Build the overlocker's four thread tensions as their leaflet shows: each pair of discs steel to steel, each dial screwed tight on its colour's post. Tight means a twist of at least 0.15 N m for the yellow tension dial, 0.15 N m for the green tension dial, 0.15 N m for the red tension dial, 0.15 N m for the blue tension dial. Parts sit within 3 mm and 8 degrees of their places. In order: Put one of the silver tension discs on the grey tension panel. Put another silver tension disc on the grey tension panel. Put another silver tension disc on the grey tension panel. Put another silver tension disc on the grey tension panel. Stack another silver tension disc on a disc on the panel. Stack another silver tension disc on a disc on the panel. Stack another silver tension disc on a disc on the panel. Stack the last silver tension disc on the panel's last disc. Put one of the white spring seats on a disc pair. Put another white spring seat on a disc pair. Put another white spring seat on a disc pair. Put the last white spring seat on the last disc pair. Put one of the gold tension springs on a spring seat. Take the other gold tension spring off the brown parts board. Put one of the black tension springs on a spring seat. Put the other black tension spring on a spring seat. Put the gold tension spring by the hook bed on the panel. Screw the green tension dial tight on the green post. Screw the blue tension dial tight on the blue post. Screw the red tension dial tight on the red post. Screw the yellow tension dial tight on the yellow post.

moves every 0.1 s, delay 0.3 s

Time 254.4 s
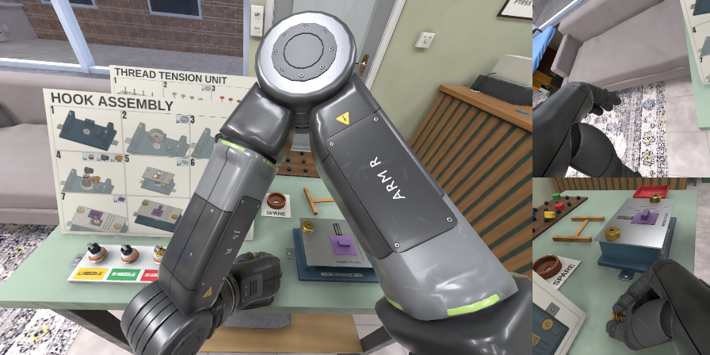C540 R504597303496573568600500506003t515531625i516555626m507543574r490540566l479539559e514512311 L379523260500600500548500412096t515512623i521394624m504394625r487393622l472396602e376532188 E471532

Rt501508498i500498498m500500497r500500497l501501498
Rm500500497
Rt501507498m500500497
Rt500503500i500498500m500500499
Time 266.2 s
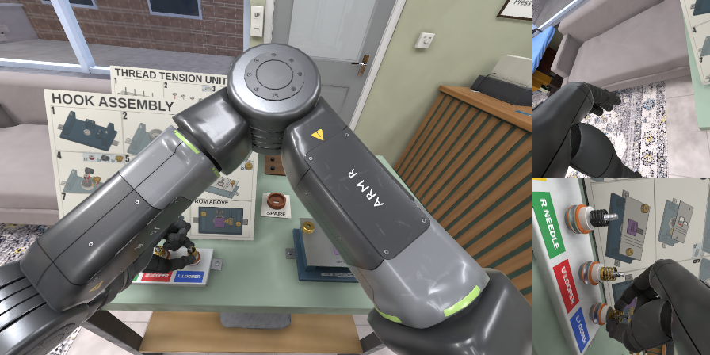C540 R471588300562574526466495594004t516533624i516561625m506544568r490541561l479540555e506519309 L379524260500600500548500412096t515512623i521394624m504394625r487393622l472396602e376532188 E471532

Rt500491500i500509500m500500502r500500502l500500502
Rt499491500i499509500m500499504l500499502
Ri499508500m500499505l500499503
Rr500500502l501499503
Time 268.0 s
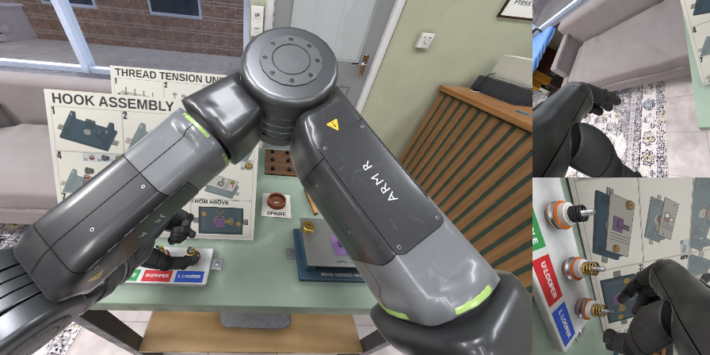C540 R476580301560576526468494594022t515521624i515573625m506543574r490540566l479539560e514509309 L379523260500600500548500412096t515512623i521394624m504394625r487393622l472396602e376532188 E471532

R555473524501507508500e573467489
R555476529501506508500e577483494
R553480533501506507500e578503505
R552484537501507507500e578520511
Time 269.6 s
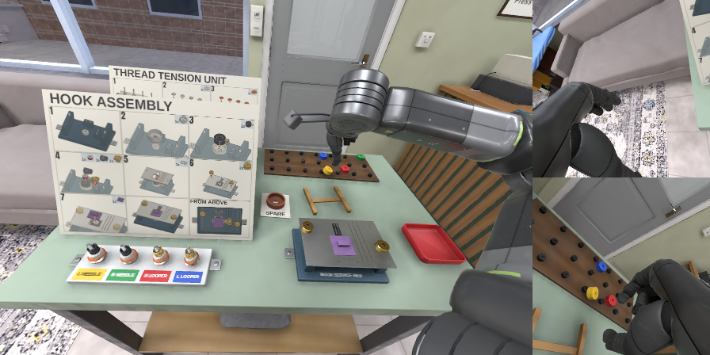C540 R553565359528595512512485598022t515521624i515573625m506543574r490540566l479539560e611533304 L379523260500600500548500412096t515512623i521394624m504394625r487393622l472396602e375532188 E471532

R544517546500508507500
R544518545500508507500
R543519543500508506500
R541519540500508506500
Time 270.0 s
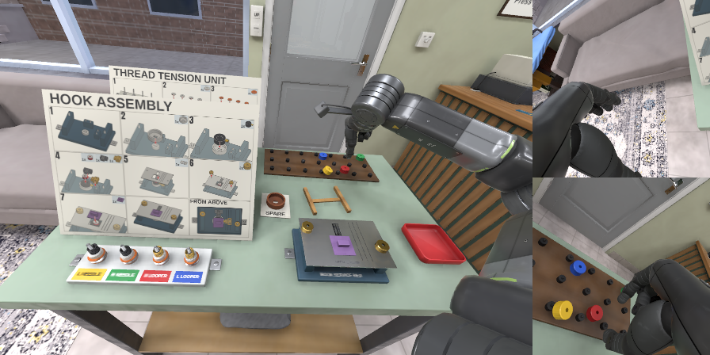C540 R571573379519598507524488596022t515521624i515573625m506543574r490540566l479539560e616542301 L379523260500600500548500412096t515512623i521394624m504394625r487393622l472396602e375532187 E471532

R537517535500508506500
R530515528499508506500
R521514519499508506500
R511512510499507505500
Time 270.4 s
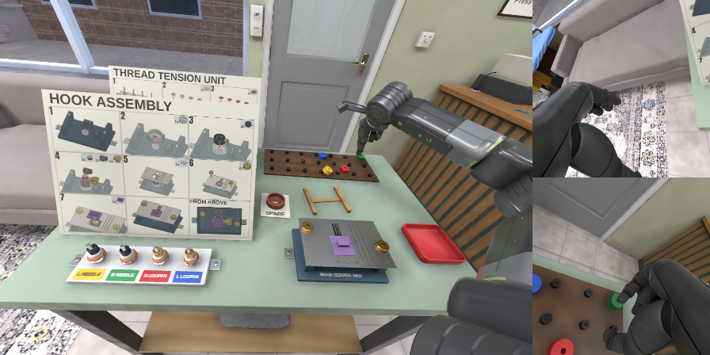C540 R591583398508600503538494592022t515521624i515573625m506543574r490540566l479539560e613543304 L379523260500600500548500412096t515512623i521394624m504394625r487393622l472396602e375532187 E471532

R504508505500505503500
hold
hold
R499498499500500500500
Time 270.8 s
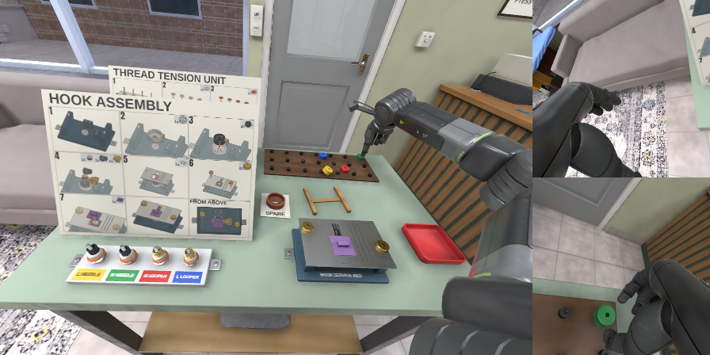C540 R599589405500600500548500588022t515521624i515573625m506543574r490540566l479539560e610543307 L379523260500600500548500412096t515512623i521394624m504394625r487393622l472396602e375532187 E471532

hold
hold
hold
hold
R498498499
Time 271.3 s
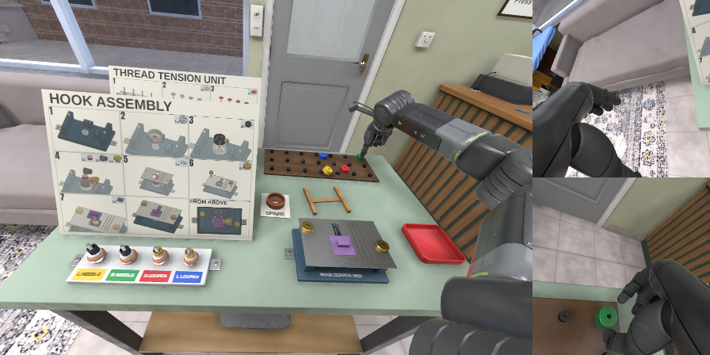C540 R599590405500600500549500587022t515521624i515573625m506543574r490540566l479539560e610543307 L379523260500600500548500412096t515512623i521394624m504394625r487393622l472396602e375532187 E471532

hold
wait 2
R500504500
R500509501500499500500
R499511500
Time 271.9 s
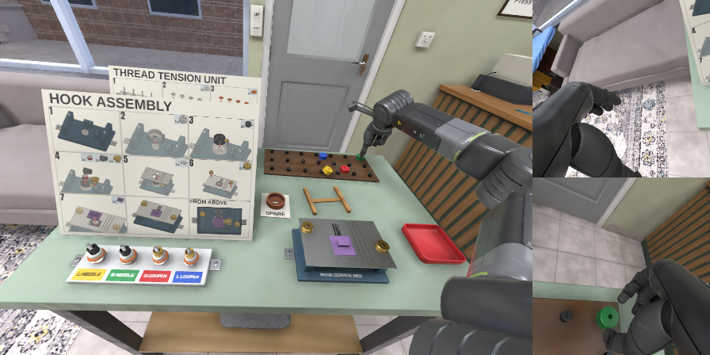C540 R599589405500600500549500587022t515521624i515573625m506543574r490540566l479539560e610542308 L379523260500600500548500412096t515512623i521394624m504394625r487393622l472396602e375532187 E471532

R500510499
R500507499
R500503499
hold
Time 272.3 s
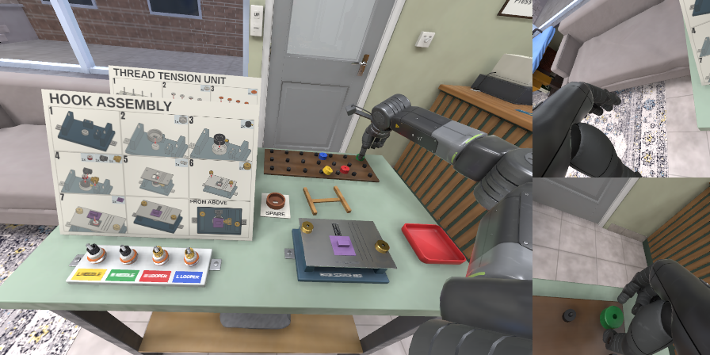C540 R598594406500600500548500588022t515521624i515573625m506543574r490540566l479539560e610543308 L379523260500600500548500412096t515512623i521394624m504394625r487393622l472396602e375532187 E471532

R500499499
hold
hold
Rt500502500i500498500
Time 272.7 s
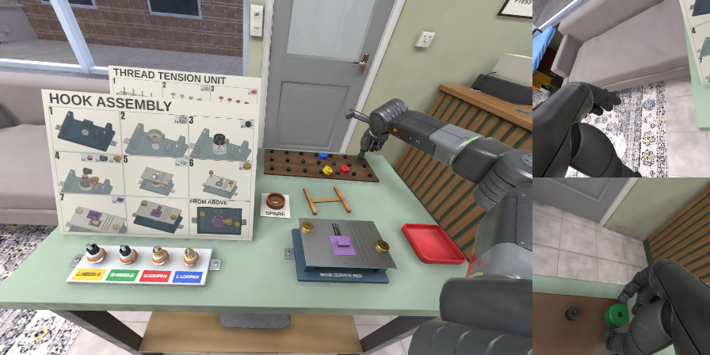C540 R598596406500600500548500588022t515521624i515573625m506543574r490540566l479539560e610544308 L379523260500600500548500412096t515512623i521394624m504394625r487393622l472396602e375532187 E471532

Rt500504500i500495500
Rt500504500
Rt500504500i500495500
Rt500503500i500495500
Rt500503500i500495500
Rt500499500i500499500
Rt500504499i501495498m500500499r500500499l500500499
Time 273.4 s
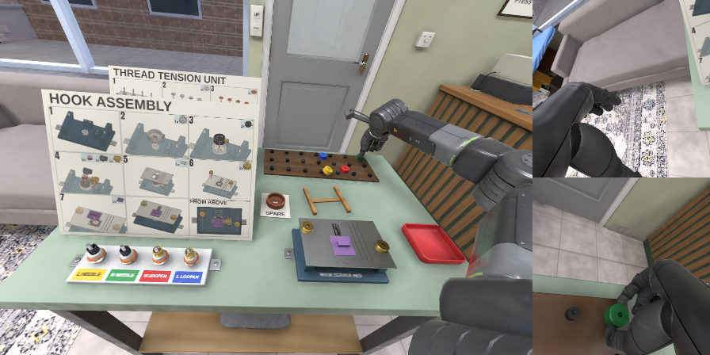C540 R599596406500600500548500588015t515525624i515568625m506543574r490540566l479539560e610544308 L379523260500600500548500412096t515512623i521394624m504394625r487393622l472396602e375532187 E471532

Rt500508498i501492497m500500497r500500497l500500497
Ri501492498l501500497
Rt501509498m500500497r500500497
R500494499m500500497r500500497l501501497
R499489498m500500497
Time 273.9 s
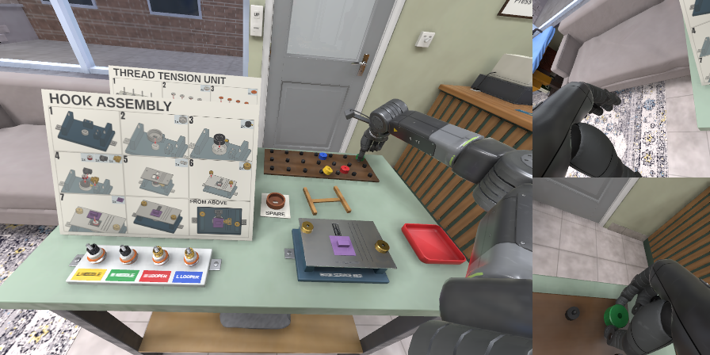C540 R599596406500600500548500588014t515526624i515566625m506543573r490540565l479539559e610544308 L379523260500600500548500412096t515512623i521394624m504394625r487393622l472396602e375532187 E471532

R495481495500497500500m500500497r500500497
R489474490500493500500m500500497r500501497l500500498
R479468483500490500500
R471465475500489500500m500500497r500501497l500500498
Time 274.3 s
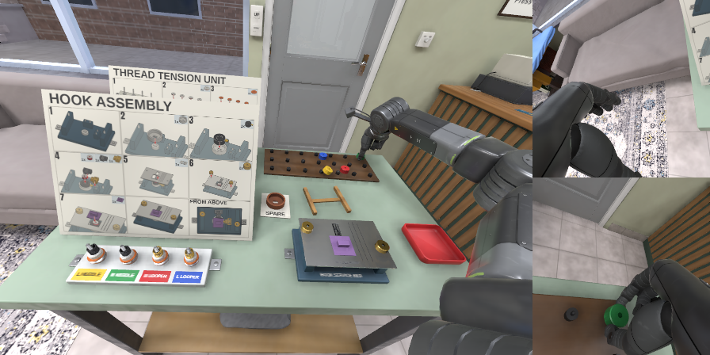C540 R598594406500600500548500588013t516527624i515566625m506543569r490540561l479540555e610543308 L379523260500600500548500412096t515512623i521394624m504394625r487393622l472396602e375532187 E471532

R464463468500489500500
R460463462500489500500
R457465459500489500500m500501498r500501499l500501499
R456467458499489500500
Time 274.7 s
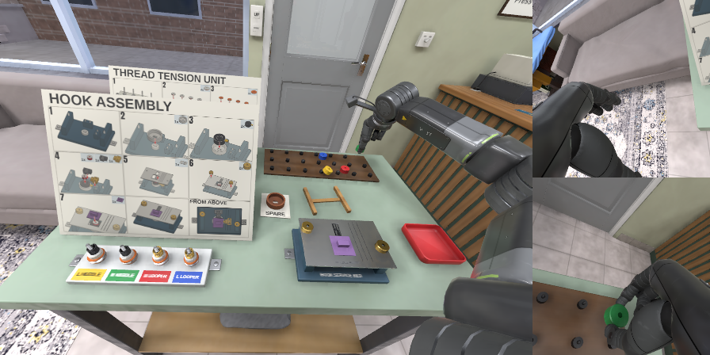C540 R588580398500600500534500594013t516527624i515566625m506543565r490541558l479540553e614543303 L379523260500600500548500412096t515512623i521394624m504394625r487393622l472396602e375532187 E471532

R456469457499489500500e500491497
R455471455499489500500
R455473454499489500500
R455476454499489500500
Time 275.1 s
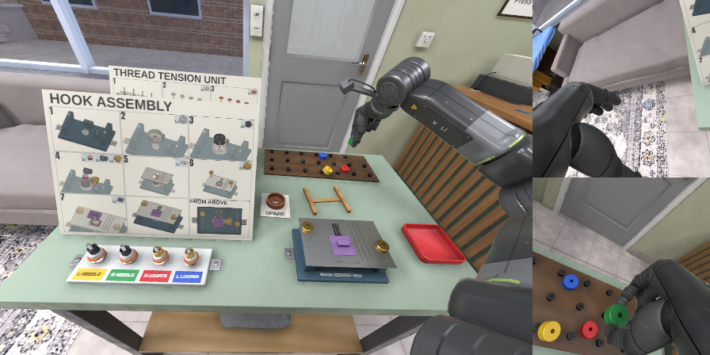C540 R570565381500600501519499598013t516527624i515566625m506544563r490542556l478541551e616542301 L379523260500600500548500412096t515512623i521394624m504394625r487393622l472396602e375532188 E471532

R453478453499489501500
R452481452499489501500
R452485452499489500500e486475507
R452488453499489500500e482470507
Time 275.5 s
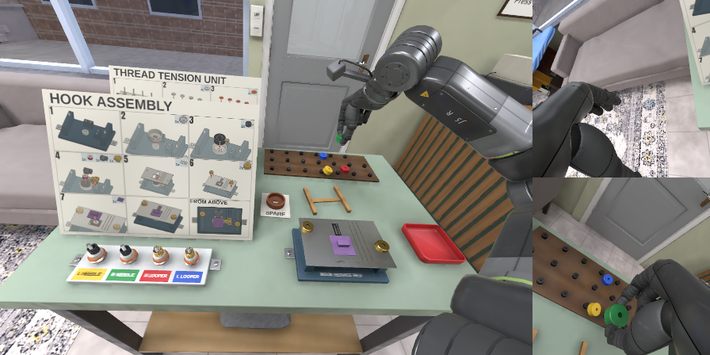C540 R554556364500600501505499600013t516527624i515566625m506544563r490542556l478541551e615539301 L379523260500600500548500412096t515512623i521394624m504394625r487393622l472396602e375532188 E471532

R450491454499489500500
R449495454499489501500
R448500455498489501500
R447503458498489500500e463467510
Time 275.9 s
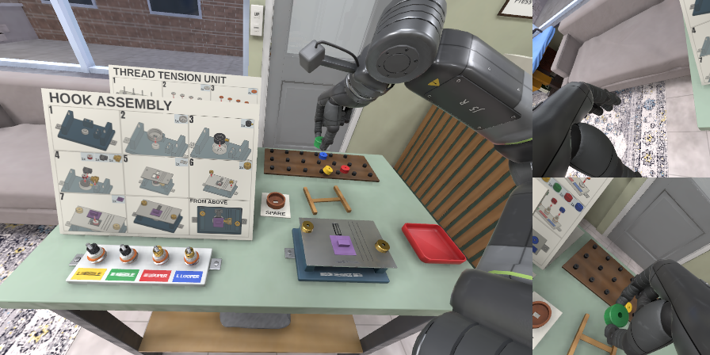C540 R533549344500600501489499599013t516527624i515566625m506544563r490542556l478541551e609528304 L379523260500600500548500412096t515512623i521394624m504394625r487393622l472396602e375532188 E471532

R445507460499489500500e457467510
R444511462499489501500e452471510
R443515465499489501500e447476511
R442518468499489501500e442481510
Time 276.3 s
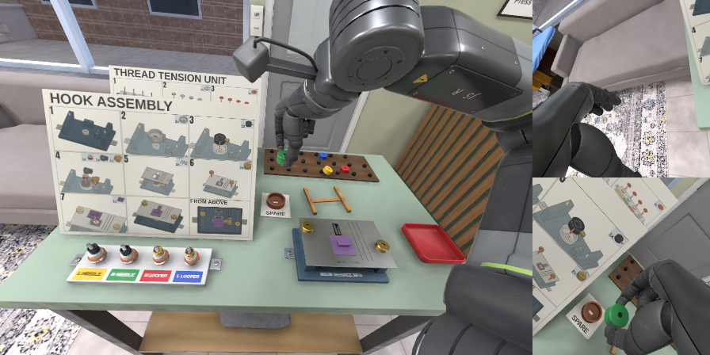C540 R508549323501600501471500596013t516527624i515566625m506544563r490542556l478541551e591511310 L379523260500600500548500412096t515512623i521394624m504394625r487393622l472396602e375532188 E471532

R441522472499489501500e439487509
R442525476499489501500e438493507
R441527480499489501500e437500506
R442528483500489501500e440506505
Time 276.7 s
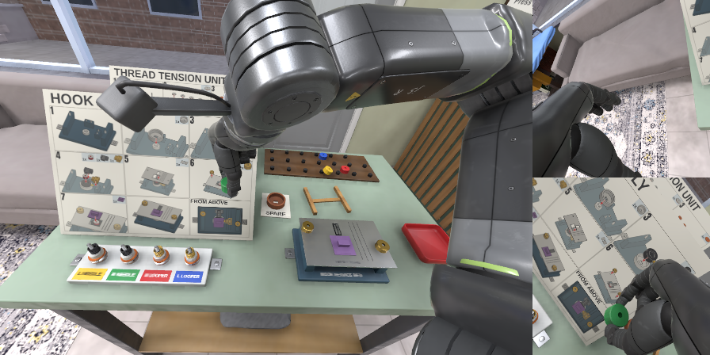C540 R484556309501600500456500590013t516527624i515566625m506544563r490542556l478541551e566503314 L379523260500600500548500412096t515512623i521394624m504394625r487393622l472396602e375532188 E471532

R446528487500489501500e446512504
R452526491500489501500e455515503
R461524494499489502500e465517503
R470520497500489502500
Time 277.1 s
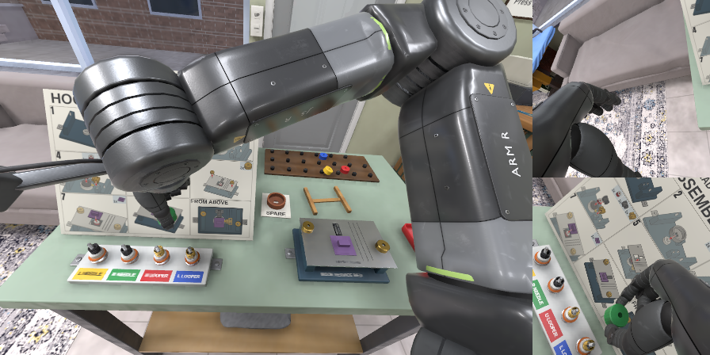C540 R462566302501600500443500582013t516527624i515566625m506544563r490542556l478541551e546503316 L379524260500600500548500412096t515512623i521394624m504394625r487393622l472396602e376532188 E471532

R483514499500490501500
R492510499500491501500
R498506500500494501500
hold
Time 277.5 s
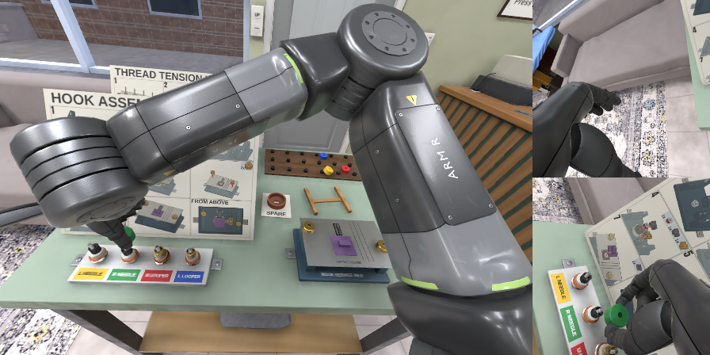C540 R445576300501600500431500572013t516527624i515566625m506544563r490542556l478541551e531510317 L379523260500600500548500412096t515512623i521394624m504394625r487393622l472396602e376532188 E471532

hold
R501499499
hold
hold
